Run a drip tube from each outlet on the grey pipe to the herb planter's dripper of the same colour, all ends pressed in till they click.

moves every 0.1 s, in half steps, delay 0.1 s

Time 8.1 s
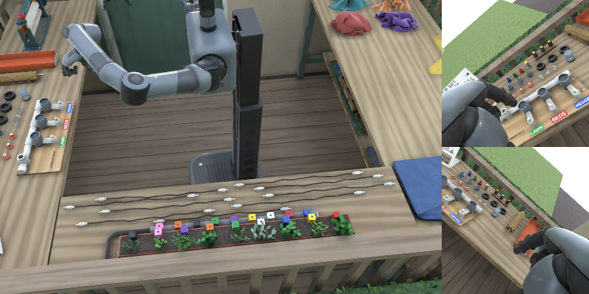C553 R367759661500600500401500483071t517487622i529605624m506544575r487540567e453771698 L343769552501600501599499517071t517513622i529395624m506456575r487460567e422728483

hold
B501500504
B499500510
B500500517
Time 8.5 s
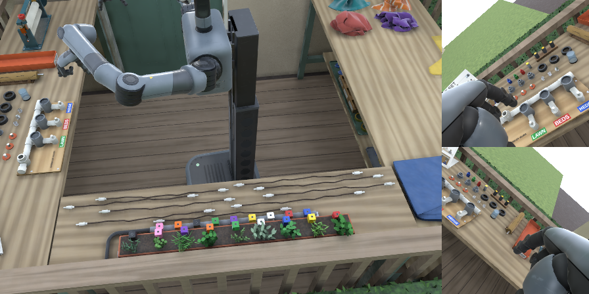C553 R365758660500600500402500482071t517487622i529605624m506544575r487540567e449771697 L341768551500600501598500517071t517513622i529395624m506456575r487460567e417728482

R497502498 B500500524
R493502496 L494506494 B500500531
B500500538
B500500543
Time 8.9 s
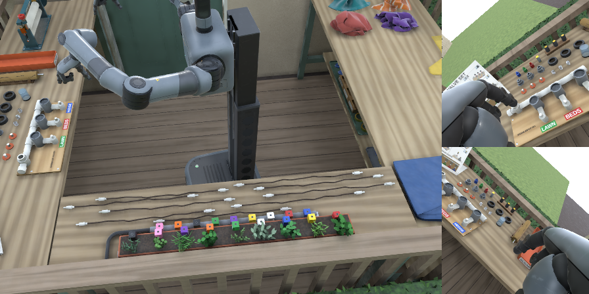C553 R358759651500600500403500475071t517487622i529605624m506544575r487540567e441771694 L342769539500600500597500525071t517513622i529395624m506456575r487460567e424728478

R504500498 B500500547
B500500552
L501502498 B500500558
B500500563
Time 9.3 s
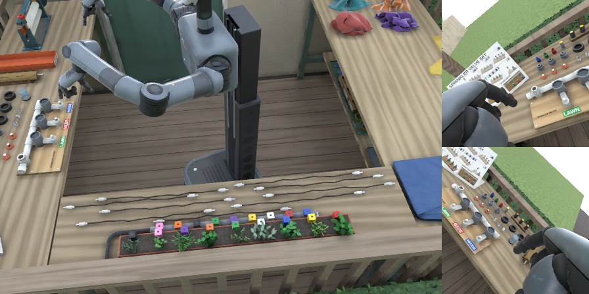C553 R349758630500600500408500461071t517487622i529605624m506544575r487540567e425770686 L350768518500600500592500539071t517513622i529395624m506456575r487460567e438728469

B500500567
L502502497 B500500571
B500500575
R501502498 B500500579
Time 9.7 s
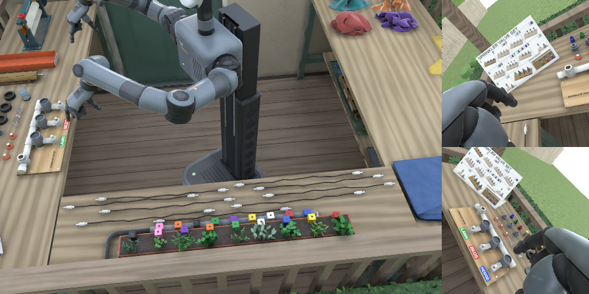C553 R341758601500600500418500443071t517487622i529605624m506544575r487540567e404770671 L365768490500600501582500557071t517513622i529395624m506456575r487460567e460728461

B500500582
B500500584
B500500585
B500500587
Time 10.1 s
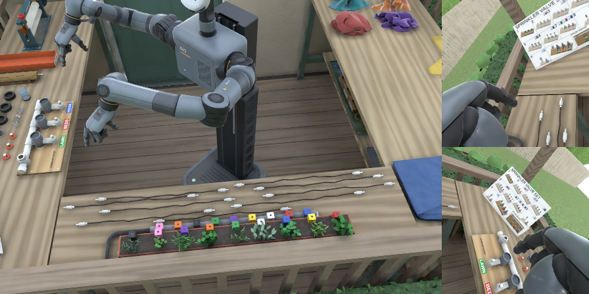C553 R339759564500600500434500425071t517487622i529605624m506544575r487540567e384770648 L389768463500600501566500575071t517513622i529395624m506456575r487460567e488728457

B500500587
B500500587
B500500587
B500500586
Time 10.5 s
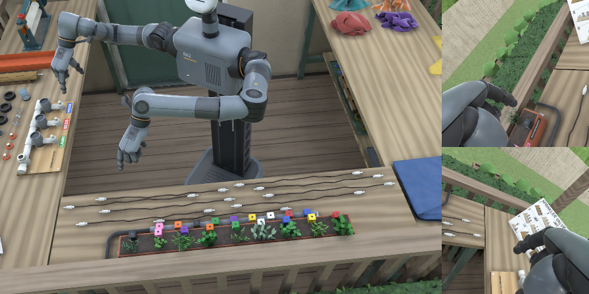C553 R347758525500600500455500411071t517487622i529605624m506544575r487540567e369770618 L421768440500600501545500589071t517513622i529395624m506456575r487460567e519728461

B500500584
B500500582
B500500580
B500500578
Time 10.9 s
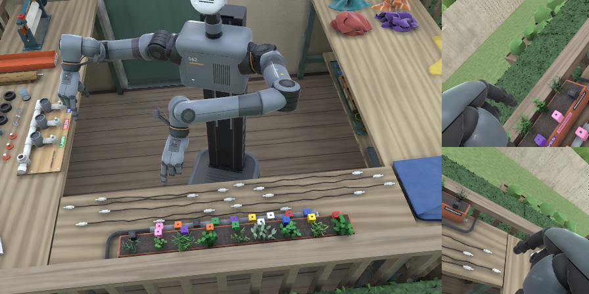C553 R364758492500600500479500402071t517487622i529605624m506544575r487540567e363770587 L457768428499600500522500598071t517513622i529395624m506456575r487460567e546728472

B500500573
B500500569
B500500566
B500500561
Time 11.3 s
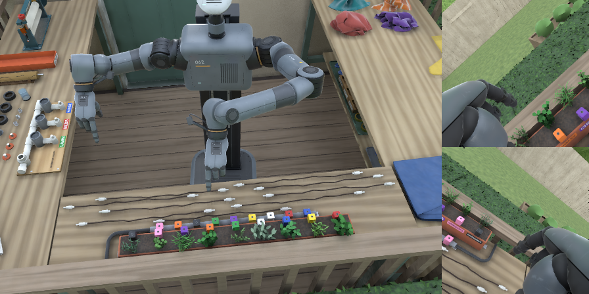C553 R385758467500600500500500400071t517487622i529605624m506544575r487540567e363770559 L489768424499600500500500600071t517513622i529395624m506456575r487460567e568728487

B500500556
R499502502 B500500550
L497502501 B500500545
B500500538
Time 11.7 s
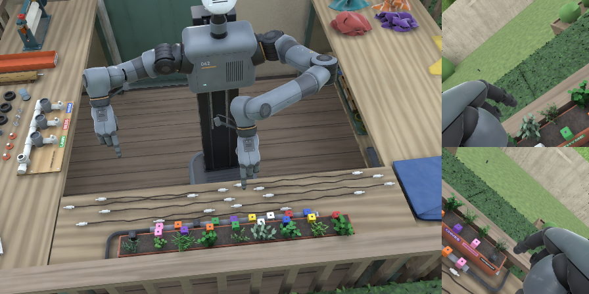C553 R404758451499600500516500401071t517487622i529605624m506544575r487540567e368770538 L514768426499600500484500599071t517513622i529395624m506456575r487460567e582728501

R499502502 B500500532
B500500526
R497502501 L497500501 B500500520
R497502501 B500500513
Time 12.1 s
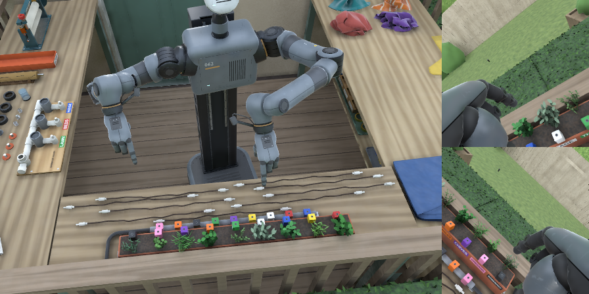C553 R416758444499600500525500403071t517487622i529605624m506544575r487540567e373770525 L528768429499600500475500597071t517513622i529395624m506456575r487460567e589728511

R496502502 L497502501 B500500506
hold
hold
R500502500
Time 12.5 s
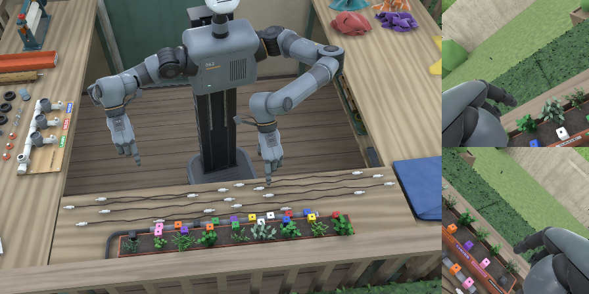C553 R418758443500600500527500404071t517487622i529605624m506544575r487540567e374771523 L530768430499600500473500596071t517513622i529395624m506456575r487460567e590728513

hold
hold
hold
L494504501499500504500
L484510502501500513500
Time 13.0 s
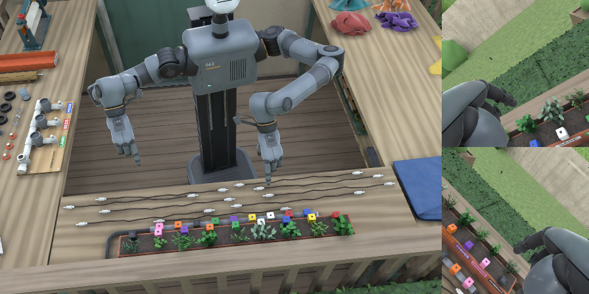C553 R418758443500600500527500404071t517487622i529605624m506544575r487540567e374771523 L530768429499600500473500596071t517513622i529395624m506456575r487460567e590728513

L473516504502498523500
L460518507502496537500
L446518510503494550500
L436516513507490562500
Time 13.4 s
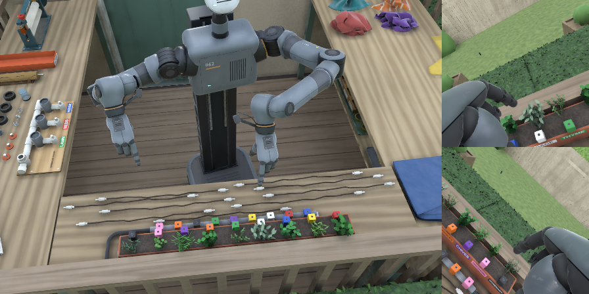C553 R418758443500600500527500404071t517487622i529605624m506544575r487540567e374771523 L521771431478598501472492596071t517513622i529395624m506456575r487460567e592732513

L431506515511486574500e522548510
L431490515514480585500
L440472511519474596500
L455454507525468605500
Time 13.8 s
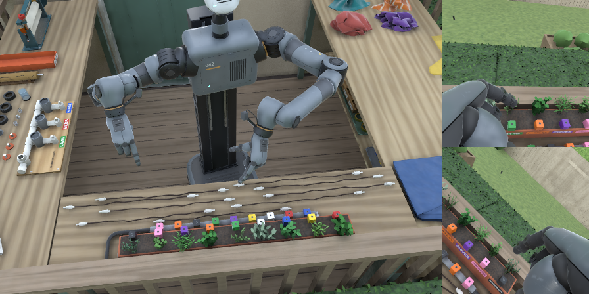C553 R418758443500600500527500404071t517487622i529605624m506544575r487540567e374771523 L505769434428570503472468590071t517513622i529395624m506456575r487460567e596743515

L481436497532464612500e529582533
L513424487538458621500e527580539
L552420474543454624500e528586552
L596424467549452630500e524588559
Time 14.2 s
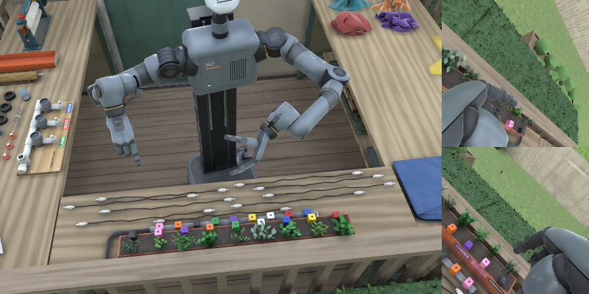C553 R418758443500600500527500404071t517487622i529605624m506544575r487540567e374771523 L503752431401495485493430571071t517513622i529395624m506456575r487460567e602759521

L638440461551450631500
L676468457551448634500
L705498464550448635500
L722532478548448632500
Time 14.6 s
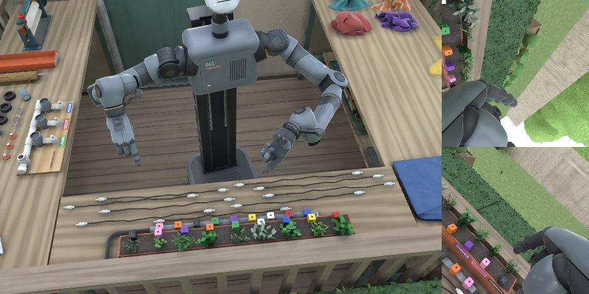C553 R418758443500600500527500404071t517487622i529605624m506544575r487540567e374771523 L536739421455434440546425548071t517513622i529395624m506456575r487460567e607777534

L735566495546446630500
L732594518540444626500
L715616540533442617500
L696632558529442610500e496538583
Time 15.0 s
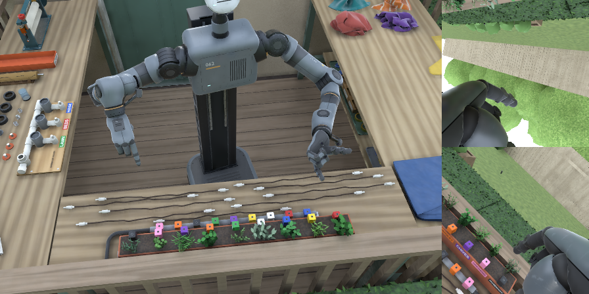C553 R418758443500600500527500404071t517487622i529605624m506544575r487540567e374771523 L588755421542456420577471556071t517513622i529395624m506456575r487460567e608789553

L672636576523444601500e495528580
L646632588520444590500e494520575
L621624593516446577500e492514567
L596612594514450566500e492508559
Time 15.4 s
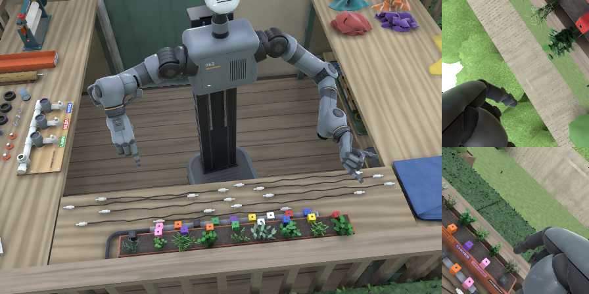C553 R418758443500600500527500404071t517487622i529605624m506544575r487540567e374771523 L624785439581514443556509582071t517513622i529395624m506456575r487460567e607796570

L576598588512456555500e493506551
L555576577508462543500e495502540
L541562562507468533500e496500531
L524542544505478522500e497498519
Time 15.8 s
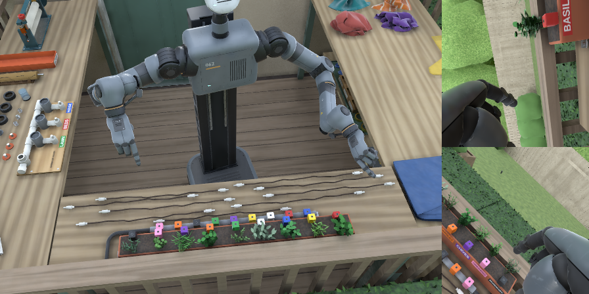C553 R418758443500600500527500404071t517487622i529605624m506544575r487540567e374771523 L639805458582549471523518595071t517513622i529395624m506456575r487460567e606797582

L513526528504486512500
hold
hold
L500502500500500500500
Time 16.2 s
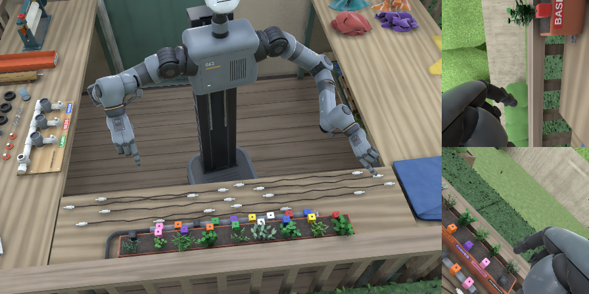C553 R418758443500600500527500404071t517487622i529605624m506544575r487540567e374771523 L641810463580556478514518597071t517513622i529395624m506456575r487460567e605797585

hold
L500502500
Re505512492
Re513522480
Ri500499501e516528475 Li500501501
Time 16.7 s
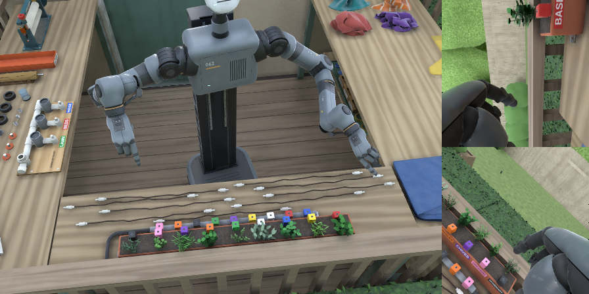C553 R418758443500600499527500404071t517487622i529605624m506544575r487540567e374772522 L641810463580556478514518597071t517513622i529395624m506456575r487460567e605797584

R514514500498502503500t500506502i499489502e505508492 L499508497501498503500t500494502i499511502
R534532499496506509500t500511502i498483500e491486513 L499514494501494506500t500489502i499517500
R555550500495508511500t500512502i499486499e489480517 L499520494502492508500t500488502
R569564500494510513500t500511499i499490492 L498524492502492508500t500489499i499510492
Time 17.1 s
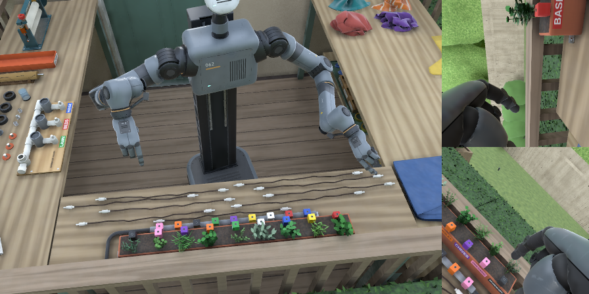C553 R422763443495600498524499403056t517495624i528591625m506544575r487540567e375774521 L641812462579559481511517598056t517505624i528409625m506456575r487460567e605798583

R576572497494510513500t500509494i499490486 L497528491502490508500t500490494i500510486
R582576496494508513500t500510490i499490486 L495530490502490508500t500490490i499510486
R574574496495508511500t500512485i499490491e506478468 L495532490502492508500t500488485i499510491
R566568498496508509500t500511488i499490497e540564442 L497530491501494506500t500489488i499510497
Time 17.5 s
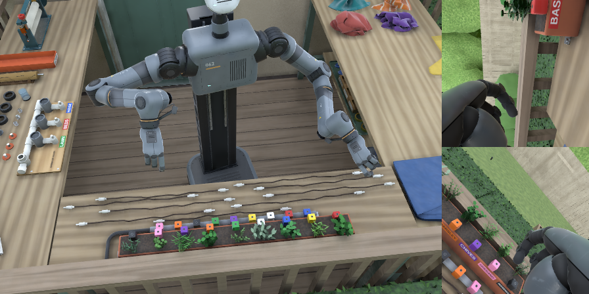C553 R438778442485599495518497402035t517509617i527577610m506544575r487540567e374767520 L640817460576564487503516599035t517491617i527423610m506456575r487460567e603801579

R568564499495506508500t500510493i499489500e560596434 L497530491501494506500t500490493i499511500
R579568499493506510500t500510498i499489500e553554437 L496536488501492506500t500490498i499511500
R583576497494508513500t500512500i499495500e544514436 L494540487502490508500t500489500i500505500
R583580497494510513500t500509500i500496500 L494542487502490508500t500491500i500504500
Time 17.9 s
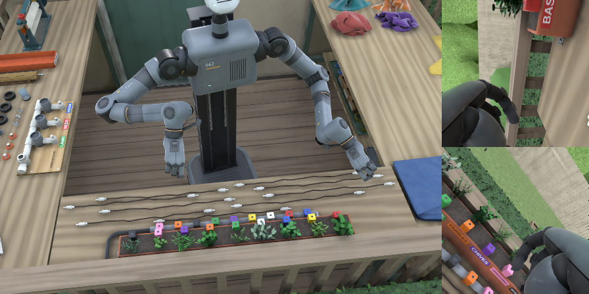C553 R453791441478597492512494401016t517522608i526564609m506544575r487540567e383779508 L639824458573567492497515599015t517478608i526436609m506456575r487460567e601804575

R582582499495508511500t500507500 L496542488502492508500t500493500
R582580499497508512500t500495499i500497499 L496540488502492508500t500504499i500504499m500500499r500500499
R584582500496508514500t501499498i500494497m500499497r500501498 L495542490502492508500t500504500i500501500m500499500r500499500
R584580500494508513500t500501500i500500501m500499500r500501500 L497538491500492507500t500499500
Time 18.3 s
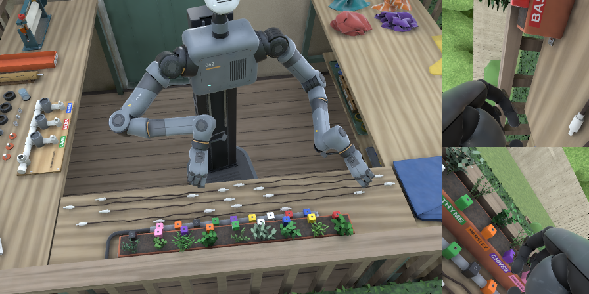C553 R471808440468594490505491400009t517527607i525561608m506544575r487540566e397785494 L638833456569572498489514598009t517473607i525439609m506456575r487460566e597807570

R582578499494508513500t500503500i500502501r500500501 L498536492500490507500t500497500
R582580499494508513500t499503501m500500501 L497534493502490508500t500496500
R580580497493508510500t500502499i500497498m500501499r500499500 L497530493502492508500t500498499i500503499m500501499r500501499
R579580496493508510500t500501500i500501500m500501500 L497528493502492508500t501493497i500507496m500500497r500500497
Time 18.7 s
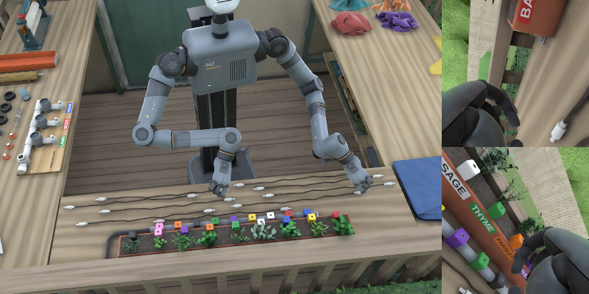C553 R488824440458590489499487401006t517530608i525562609m506543575r487540567e417794487 L637841454565576503482512598007t517471608i525439609m506456575r487459567e594809565

R573580498495508511500t500501500i500501500 L498526496502490508500t500500499i500500499m500501500r500501500
R563576498494508513500i500502501m500500501 L499522497502490508500t499500501i500497501m500500501r500500501
R546568499492508512500 L501520498502492508500t499502502
R529558500493508510500 L501516498502492508500
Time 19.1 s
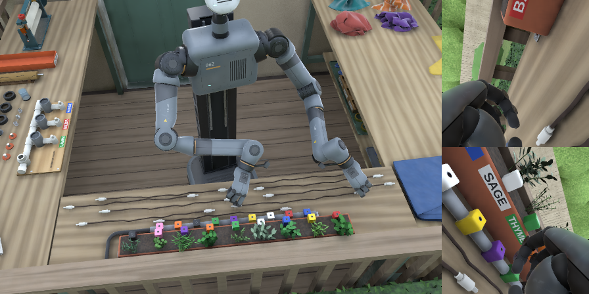C553 R503840439449585488494483402005t517531607i525562609m506544575r487540566e438799486 L637846453560580508474509596004t517469607i525440608m506456575r487460566e592811562

R514546500495508508500 L499514497501492506500
R506526499497506505500 L498508499501494503500
R500510500499502502500
hold
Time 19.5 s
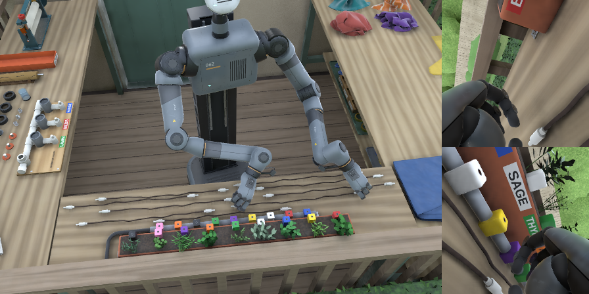C553 R506848439444582488490479403005t517531607i525562609m506544575r487540566e448802488 L637848453556582512469507595005t517469608i525439609m506456575r487460567e590811559

L500500500
hold
hold
R501504498 L502502501
L502504501
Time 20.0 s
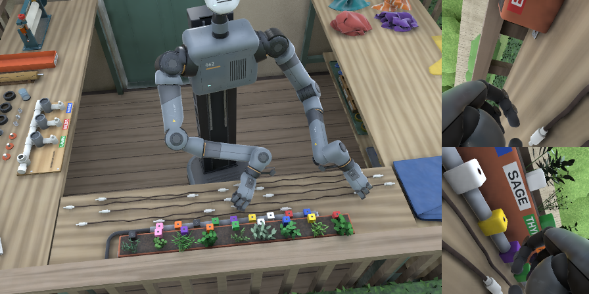C553 R506848439444582488491479403005t517531607i525562609m506544575r487540566e447802488 L637848453556582512469507595005t517469608i525439609m506456575r487460567e590811559

R500504500
L500502500
hold
hold
R502514504 L499516502
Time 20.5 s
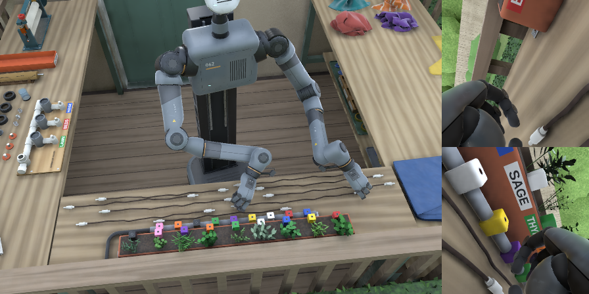C553 R506848439444582488491479403005t517531607i525562609m506544575r487540566e447802488 L637848453556582512469507595005t517469608i525439609m506456575r487460567e590811559

R505528508 L498530503
R506532506 L498536503
R502530504500502500500 L499532502
R499524502 L500524500
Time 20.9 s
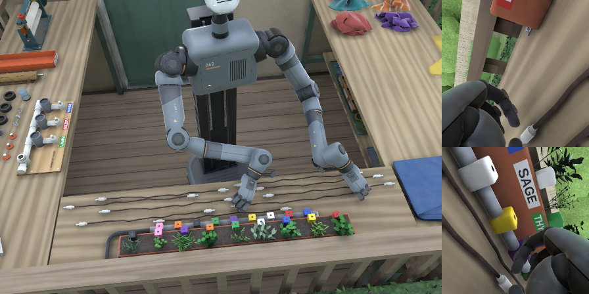C553 R506852440444582488491479403005t517531607i525562609m506544575r487540566e449803489 L637853454556582512469507595005t517469608i525439609m506456575r487460567e589812559

R500518500 L500518500
R500510500
hold
hold
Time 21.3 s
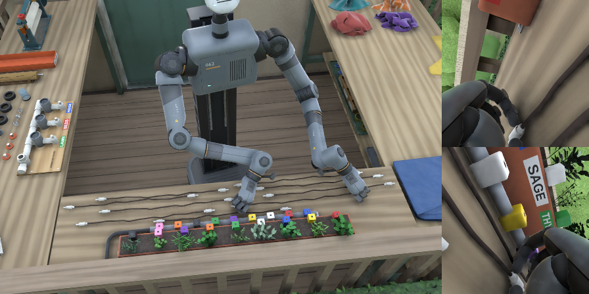C553 R507856440444582489490479403005t516532607i525562609m506544575r487540566e450804490 L637856454556582512469508595005t517469608i525439608m506456575r487460567e589812559

Rt501499501 Li500499501
Rt501502501i500497500 Lt500496500i500502501
R496504499t501504501i500495500 L502504501t500494500i499504501
R492504497 L504506501i499505500
R492506497t501500500 Lt501499500i500503500
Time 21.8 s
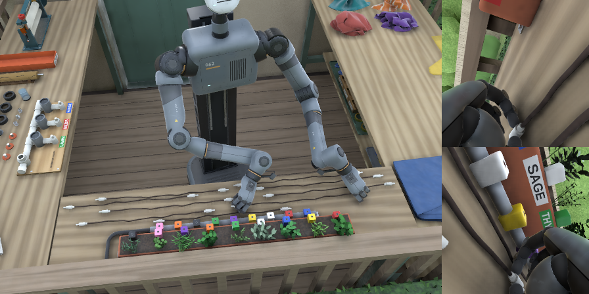C553 R506856440444582489490479403001t517534608i525559609m506544575r487540566e450804490 L637856454556582511469508595000t517465608i525441609m506456575r487460567e589812559

Rt501502498i500497498m500500499 Lt501497498i500503498m500500499r500500499
Rt502507496i500493496m500500497r500500498 Lt502492495i500507495m500500497r500500497
Rt502511495i499490494r500500497 Lt502488494i499510494
Rm500500497 Lt502489494m500500497r500500497
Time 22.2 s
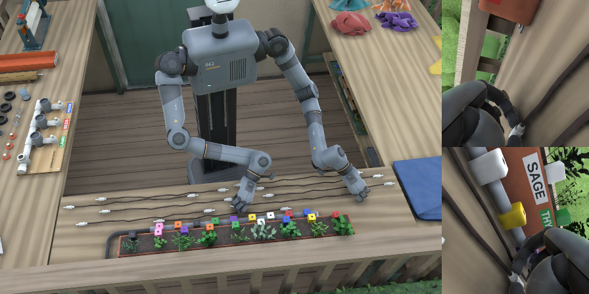C553 R506856440444582488490479403000t517534606i525558608m506544573r487540565e449804490 L637856454556582511469508595000t517465607i525442608m506456573r487460565e589812559

Rt502511496i499489495m500500497r500500497 L502504501i499511495m500500497r500500497
R498500499m500500497r500500497 L502502501i499511494m500500497r500500497
R498498499i499489494m500500497 L502498501t502489495m500500497r500500497
R498494499m500500497r500500497 L502494501
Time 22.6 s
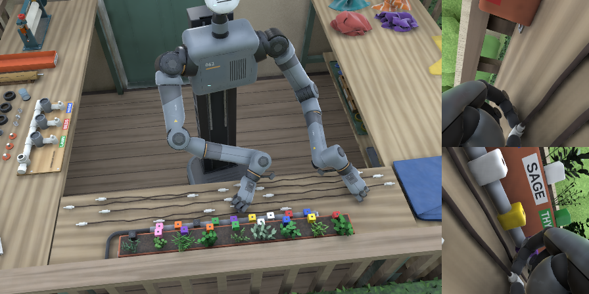C553 R506856440444582489490479403000t516535607i525558609m506544570r487540561e449804490 L637856454556582512469507595000t517465607i525442609m506456569r487460561e589812559

R497490501t502507497i499492495m500500497 L503490499t502491496i499510495m500500497r500499497
R497488501t502504499i500495497m500500497r500501497 L502488501t502492496i499509495m500500497
R497490501t502504498m500500497 L500488500t502493497i500507496m500500497r500499498
R498496499t502506498i500493496m500500497 L502494501t502492496i499508495m500500497r500499498
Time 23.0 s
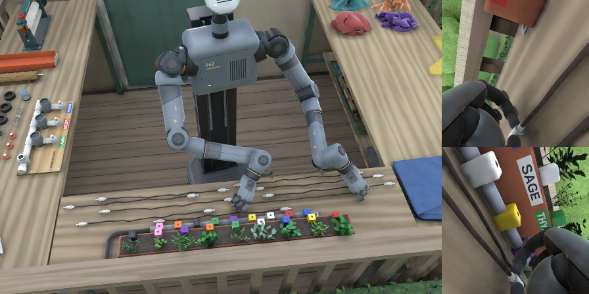C553 R506853440444582489490479403000t517535607i525558609m506544566r487540558e448804490 L637854454556582512470507595000t517465607i525442609m506456566r487459558e589812559

Rt502507497m500501498r500501499e502494494 Lt502491496i499510495m500499498
R500502500t501506497 Lt502490495i499511494r500499499
Rt501507497i499492495r500501499 Lt502489495
Rt502508497r500502499 L500502500i499511493
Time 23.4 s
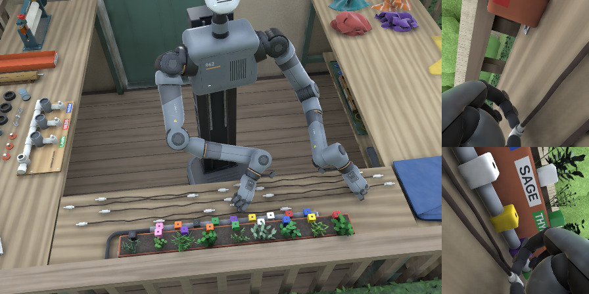C553 R506853440444582489490479403000t517535607i525558609m506545563r487541557e448803489 L637853454556582512469507595000t517465607i525442609m506455564r486458556e589812559

R497498501t503514494i499487492r500501500 L500494500t503484492i499515490
R497490501t504517492i499484489 L500480500t504483491i499516489
R498482499497504493500t504517491 L500468500496496507500t504482490i499518488
R497478501492510483500t504518491i499482488 L500458500487490516500e508494503
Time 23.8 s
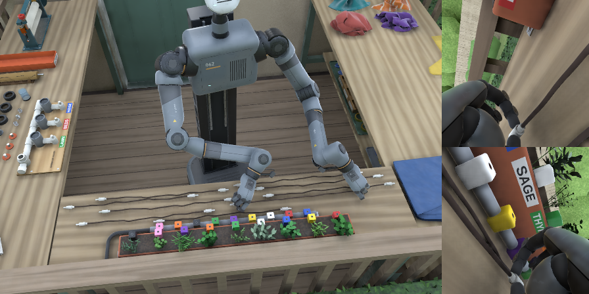C553 R506851440444582489489479403000t516536607i525558609m506545563r486543557e448802489 L637850454556582512469508595000t516465607i525442609m506455563r486457556e590811559

R497474501489514473500 L497452498480486523500
R497470501486516470500t505515492i499483489r500500499 L493446496478484526500
R497468501486516470500t505514494i499485490 L484442492478482526500
R498466499485514471500t504509496i499489493m500500499r500501499 L475442486479482525500t504486493i499514491m500500499
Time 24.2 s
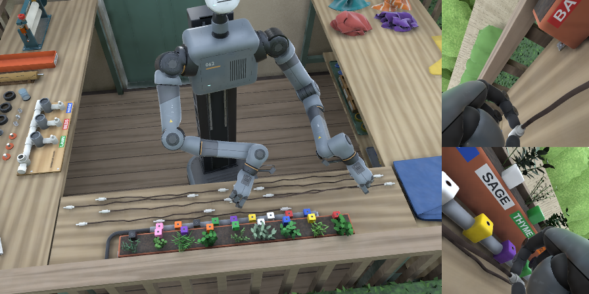C553 R506845440460590486475474407000t515536607i525557609m506545563r486543556e444804490 L636840453540591504457514589000t515464607i525442609m506455563r486457556e590811560

R499464497485514471500t503507497i499491494 L469446485481482526500t504490496i499511494r500499499
R502462497487514472500 L463452483481484526500t504492497i499509495
R503460495488516471500t503507497 L458458480479484525500
R507460493486516470500e493502500 L453464477478484526500r500500501
